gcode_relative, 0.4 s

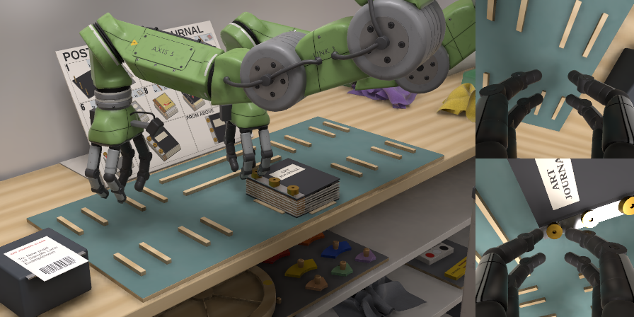R 451 62 75, 0 0 -100, -94 34 0, 27, tips 19 -22 147, 18 21 146, -18 21 146, -18 -21 146. L 481 330 109, 0 0 -100, -32 95 0, 32, tips 18 24 147, 18 -24 146, -18 -24 147, -18 24 146. Base. Camera -495 939 626, 69 -62 -38, -67 -74 -2

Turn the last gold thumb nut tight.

T1 G91 G1 X-13.7 Y-2.0 Z-4.0 A-0.1 B0.2 C45.8 S27.0
